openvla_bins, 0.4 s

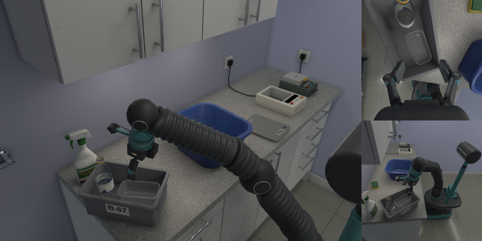R -125 138 869, -14 65 74, 42 -64 64, 80. Camera 760, 0 -85 -53

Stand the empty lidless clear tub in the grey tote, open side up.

done
